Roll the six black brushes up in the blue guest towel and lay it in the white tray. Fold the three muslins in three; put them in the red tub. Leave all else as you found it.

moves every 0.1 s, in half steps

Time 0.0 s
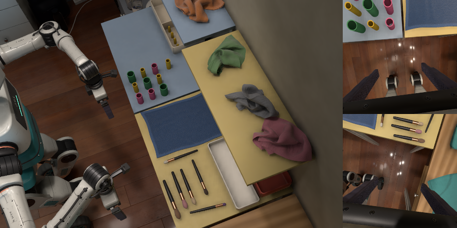C562 R418825339500600500542500409128e367782289 L393849451500600500542500409128e344793507

hold
L507476498502502494500
L517436496504506485500
L522410495507508480500
L525404495505508478500e497426500
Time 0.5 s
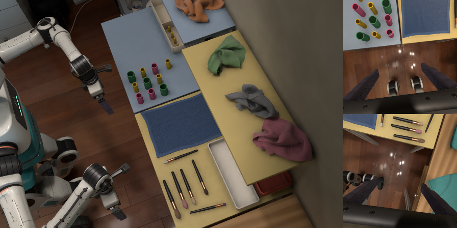C562 R418825339500600500542500409128e367782289 L396835450512599503538499407128e345786507

L525404495505508478500e495422496
L525406495508508478500
L524406494508508478500
L525404495505508478500
L525404495505508478500
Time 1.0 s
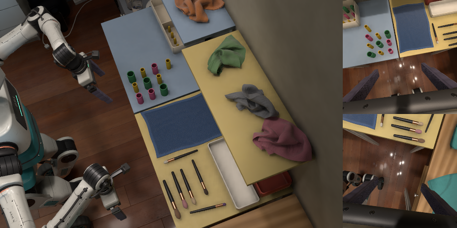C562 R418825339500600500542500409128e367782289 L403809449532594508530497405128e343769505

L525404495508508478500
L525404495508508478500
L525404495507508477500
L525404495505508478500
L524404494505508478500
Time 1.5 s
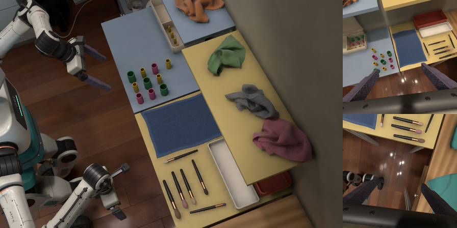C562 R418825339500600500542500409128e367782289 L410782448551585510522498402128e340756501

L524402494507508477500
L524402494507508477500
L518428494506506484500
L510470498
L503496500
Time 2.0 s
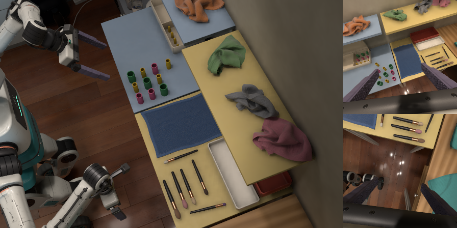C562 R418825338500600500542500409128e367782289 L414765446563577511517500401128e337747496

hold
hold
hold
R488504521500486500460
R475510539500470500460
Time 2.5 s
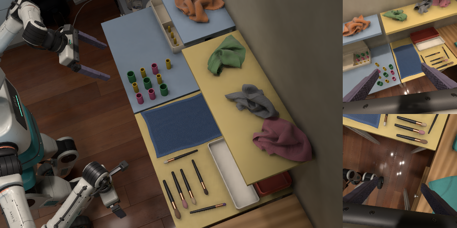C562 R416825341500600500548500412128e367782289 L414765446563577511517500401128e337747497

R470512548500466500460
R470510548500466500460
R471510546500466500460
R471512546502466501460e513492509
R470512548502466501460
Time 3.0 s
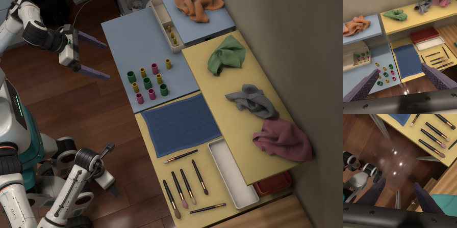C562 R408829354500600500574500433073e370778291 L414765447563577511517500401128e337747497

R470512548502466501460
R471510546500466500473
R471510546500466500500
R470510548502466501500
R471512546502466501500
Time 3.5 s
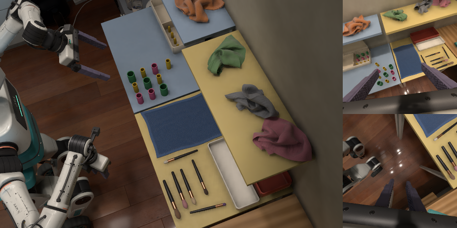C562 R400831367500600499592500460035e376773296 L414765447563577511517500401128e337747497

R471512546502466501500
R471510546503466500500e519470527
R470510548503466500500
R471510546500466500500
R471512546500466500500
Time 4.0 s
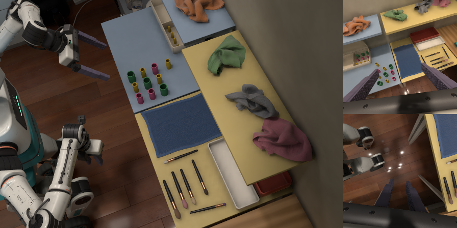C562 R392835380500600499600500492035e382765305 L414765446563577511517500401128e337747497

R473512548502466501500
R473510548502466501500
R471510546502466501500
R470510548500466500500e525476550
R470512548500466500500e524476555
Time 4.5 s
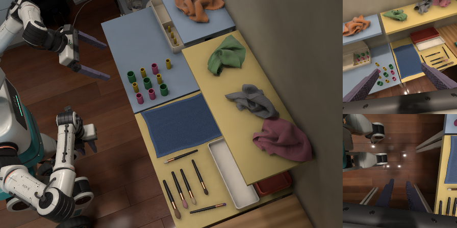C562 R384838393500600499597500524035e390758318 L414765446563577511517500401128e338747497

R473510548503466500500e520482557
R474510543503468500500e518486550
R482506527502480501500
hold
hold
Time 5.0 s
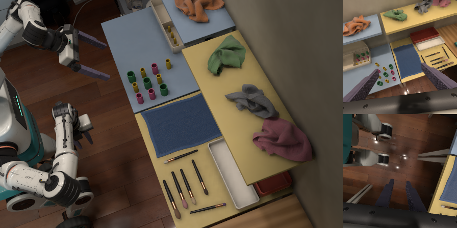C562 R379839400500600500591500542035e394755329 L414765447563577511517500401128e338747497

hold
hold
B501500495
B501500486
B502500476
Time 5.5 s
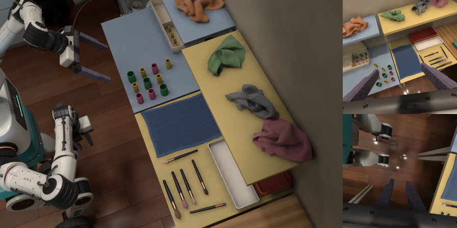C562 R379839399500600500592500540035e393755327 L415765445563577510515500401128e339747496

B504500466
L501500498501502498500 B505500457
R501502498 B506500449
L501500498500500500500 B506499442
B507499436
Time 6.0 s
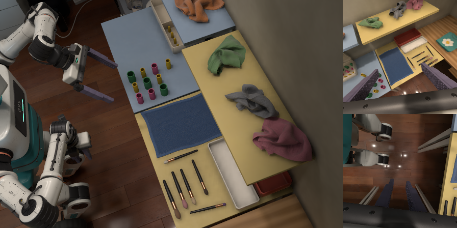C562 R379839383500600500598500521035e380755311 L424765421564577497495500400128e357747488

L500500497 B507500430
B508500425
B508499422
B508499421
B508499421
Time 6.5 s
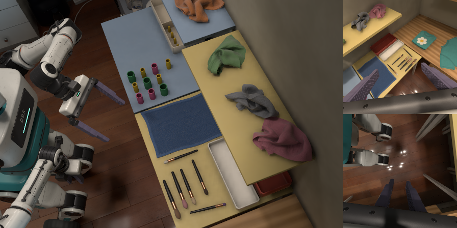C562 R373839360500600500600500492035e354755292 L426765383560577479467500406128e381747467

B509500421
B509500423
B508500426
B507499431
B506499436
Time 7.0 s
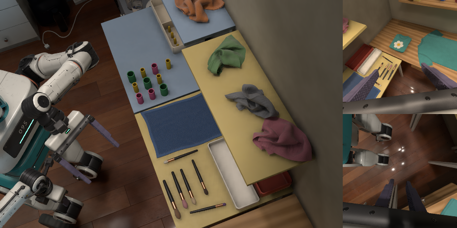C562 R361839341500600500594500465035e323755280 L419765348552577463442500419128e399747441

B506499443
B506500450
B505500459
L502500501 B503500468
B502500477
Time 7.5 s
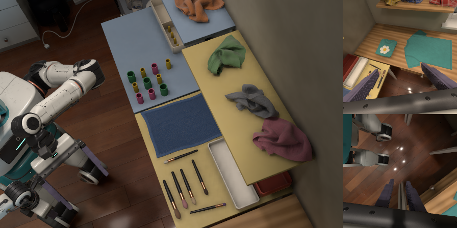C562 R352839331500600501587500450035e303755278 L410765329546577455429501429128e406747422

L500500503 B501500487
R502500501 L502500504 B502500495
B509500500
B521500501
B534500500
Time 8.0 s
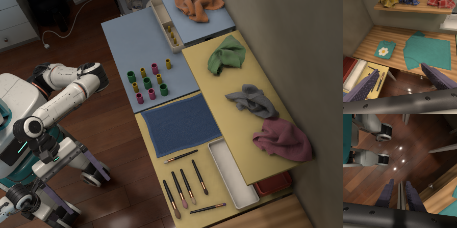C562 R356839328500600500586500449035e304755276 L414765325545576454428500430128e411747418

B545500499
B554500499
B560500500
B563500500
B563500500
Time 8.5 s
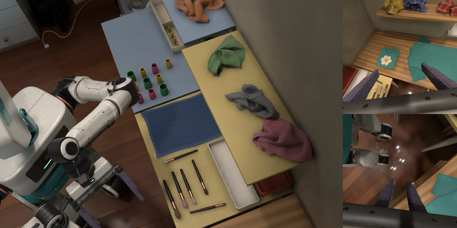C562 R380839313500600500586500449035e329755260 L438765311545577454428500430128e436747403

B562500499
B558500499
B551500500
B542500500
R499498502 B532500500
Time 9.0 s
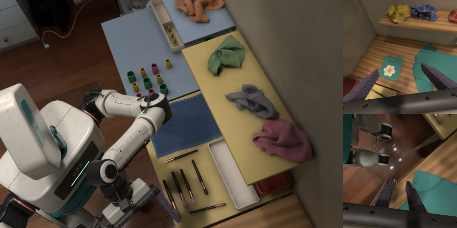C562 R407839297500600500586501449035e355755245 L466765294545577454428500431128e462747387

B520500500
hold
B501500505
B501500515
B503500526
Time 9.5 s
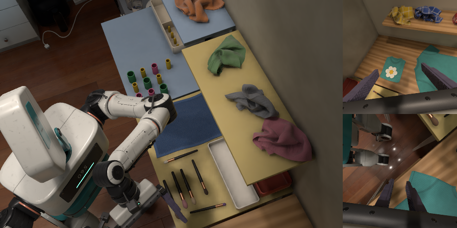C562 R412839297500600500587500451035e362755242 L470765296546577455430500429128e466747386

L506502500 B504500535
R502500501 B506500545
L500498503 B507500553
B508501561
B508501567
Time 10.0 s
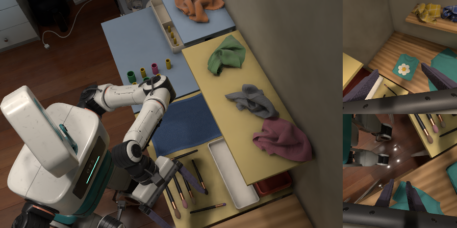C562 R429839306500600500595500469035e388755242 L487765316554577465445500416128e464747403

B508501572
L500500500500498500500 B509500576
B509500579
L502500501 B509501580
B509501579
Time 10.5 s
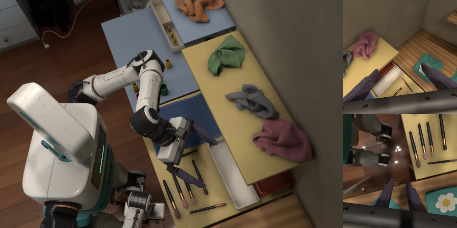C562 R448839323500600500600500495035e428755252 L501765348561577481470500405128e455747428

B509501576
R500500500 B508500573
B508500569
L498500499 B507500563
B507501555
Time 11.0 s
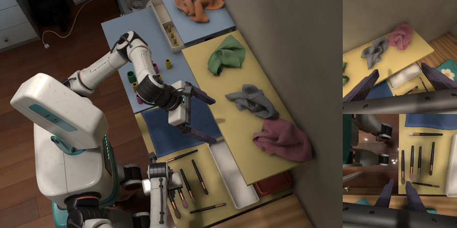C562 R462839347500600500597500524035e462755272 L505765386564577499499500400128e440747448

B506501547
B504500538
B503500528
R500500497 L500500497 B502500518
hold
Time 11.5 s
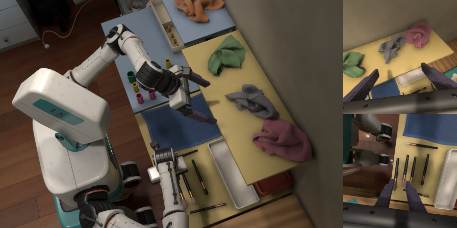C562 R466839357500600500594500535035e476755284 L504765401564577507510500401128e431747456

L500500497500502500500
R498500499
L500500500
hold
hold
hold
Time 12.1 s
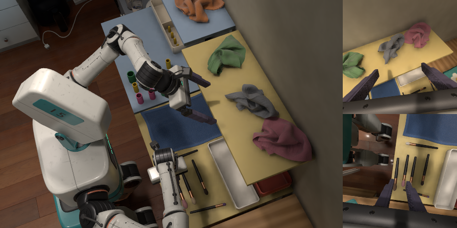C562 R466839357500600500594500535035e476755284 L504765401564577506509500400128e431747456

R497538495500498500496
R491574489
R489588485500498500500
R490586487500498500500e519534511
R489586488500496500500e520534514
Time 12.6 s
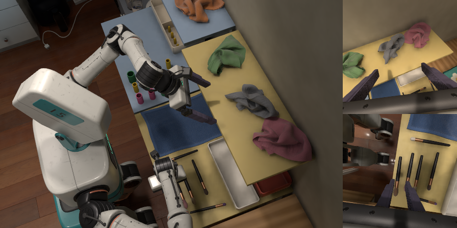C562 R464857354499600500593501536031e480763286 L504765401564577506509500400128e431747456

R491584489
R494570492501498498500e516550509
R497552497e513550500
R500544500e510542501
R502540501
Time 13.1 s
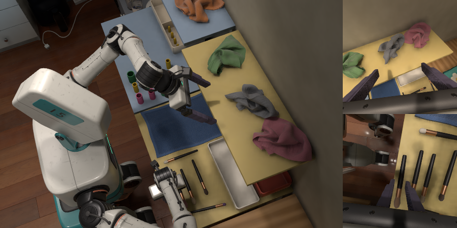C562 R462875353500600500592500538031e484775288 L504765401564577506509500400128e431747457

R500526500
hold
hold
hold
R500498500500500500497
hold
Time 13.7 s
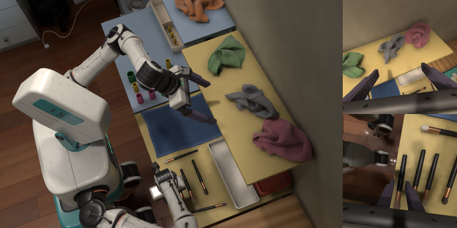C562 R462878353500600500592500538031e485777289 L504765401564577506509500400128e431747457

R500500500
R500500500500500500497
R500500500500500500497
R500500500500500500497
R500500500500500500497
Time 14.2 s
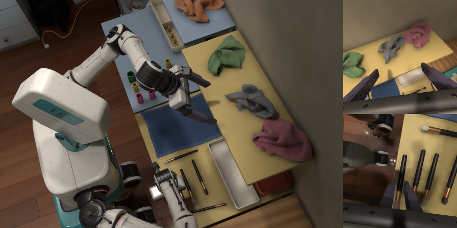C562 R462878353500600500592500538022e485777289 L504765401564577506509500400128e431747457

R500500500500500500497
R500500500500500500497
R500500500500500500497
R500500500500500500497
R500500500500500500497
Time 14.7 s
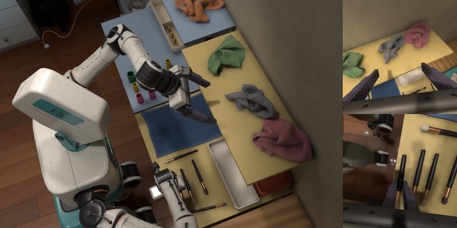C562 R462878353500600500592500538016e485777289 L504765401564577506509500400128e431747457

R500500500500500500497
hold
R500500500500500500497
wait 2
R500468506500500500497
R501442517
R501450543500502500500
R498472567
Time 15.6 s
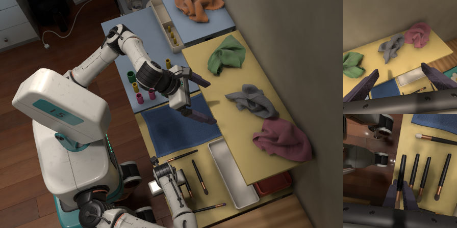C562 R463869357500600501593500538016e485772292 L504765400564577506509500400128e431747457

R497486581e520486593
R497490584500502500500
R497492584
R497494581
R498496582
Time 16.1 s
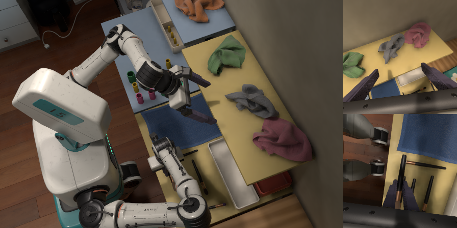C562 R462867380500600500593500536016e489771316 L504765401564577506509500400128e431747456

R498498582e496504578
R498498582502502501500e493504573
R498498582e490508570
R499502581e487512571
R498504582501502498500
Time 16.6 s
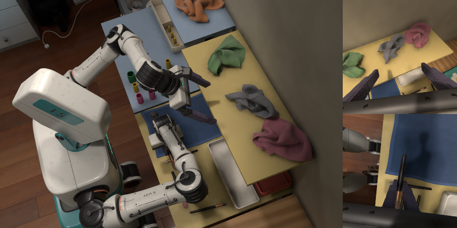C562 R461866402499600500594501535016e487773336 L504765401564577506509500400128e431747456

R498506582
R499510581
R499512581
R498512580
R498514580501502498500e464520564
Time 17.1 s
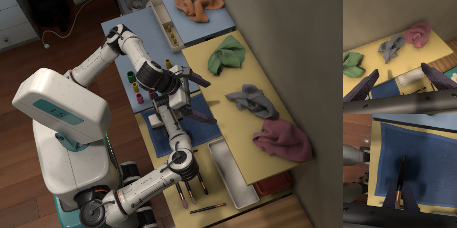C562 R460869424499600499594501535016e480780355 L504765401564577506509500400128e431747456

R499518575e461520561
R500522547
R500526516
R503528500
R501526498
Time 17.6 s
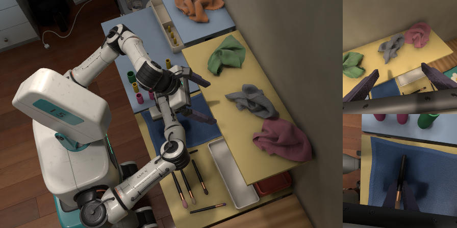C562 R460875435500600499594500534016e474785365 L504765400564577506509500400128e431747457

R500516500
hold
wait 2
R500502500500500500509
hold
hold
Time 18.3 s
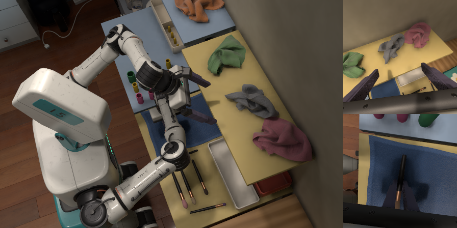C562 R460877435500600500594500534016e474786365 L504765401564577506509500400128e431747457

hold
hold
hold
hold
hold
R502468488
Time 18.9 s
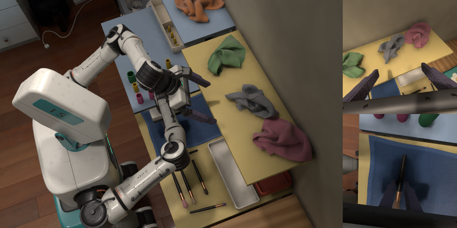C562 R460877434500600500594500534025e474786365 L504765401564577506509500400128e431747457

R504440474
R508448447e531454448
R512474421499500502505e537460432
R514488409
R512492408
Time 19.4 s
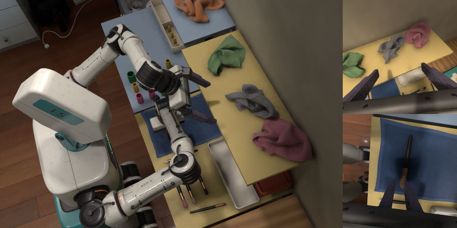C562 R462867419500600500594500534025e482776350 L504765401564577506509500400128e431747457

R512494408500498500500
R512496408
R512498408e517482418
R512502408
R514504409
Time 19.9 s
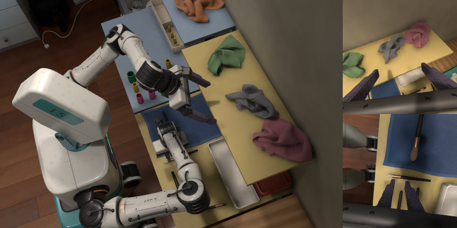C562 R466866391500600501594499534030e488772326 L504765401564577506509500400128e431747457

R512508408
R512512408
R514514409497498500500e493498415
R513518411e489502414
R510520417e485508419
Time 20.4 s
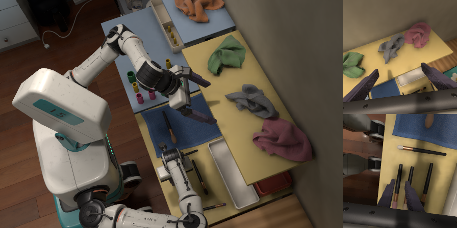C562 R470870367500600501594500535030e488773302 L504765401564577506509500400128e431747457

R507526448e492512451
R504530483e501514493
R500532500e507514511
R499530502
R500518500
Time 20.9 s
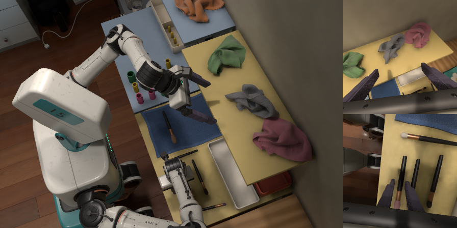C562 R470878362500600500594500535030e487777297 L504765401564577506509500400128e431747457

hold
hold
R502500501500500500497
hold
R500500500
hold
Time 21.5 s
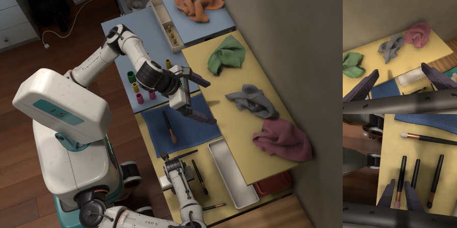C562 R470878362500600500594500535027e487777297 L504765401564577506509500400128e431747456

hold
R500500500500500500497
hold
R500500500500500500497
hold
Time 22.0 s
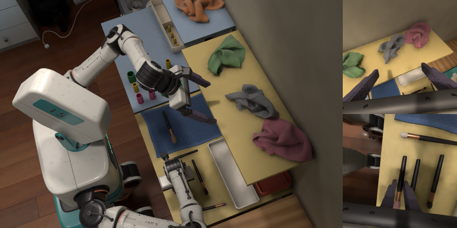C562 R470878362500600500594500535021e487777297 L504765401564577506509500400128e431747456

R500500500500500500497
hold
R500500500500500500497
hold
R500500500500500500497
hold
R500500500500500500497
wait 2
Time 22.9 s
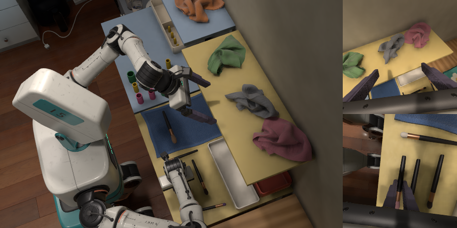C562 R470878362500600500594500535015e487777297 L504765401564577506509500400128e431747456

R499468507500500500497
R500440518
R499448544
R496472570
R495486583e511490586
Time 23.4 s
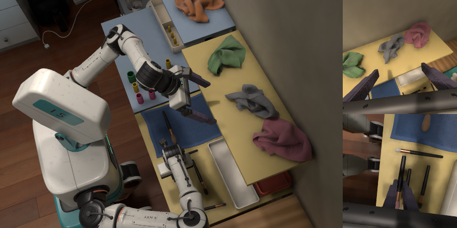C562 R470868374500600500594500535015e488772304 L504765401564577506509500400128e431747456

R497490584500502500500e507492585
R498492585e504502579
R497494584e499506578
R497496584e495506577
R497498584e491508576
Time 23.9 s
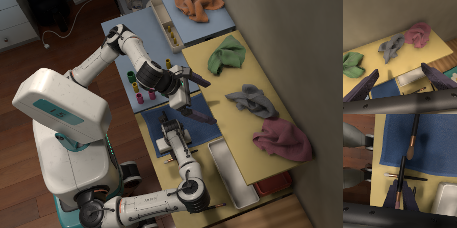C562 R469866397500600499594500534015e488772327 L504765401564577506509500400128e431747456

R498502585e488512573
R498502585e484516571
R497504584e479516574
R497508584
R498510585
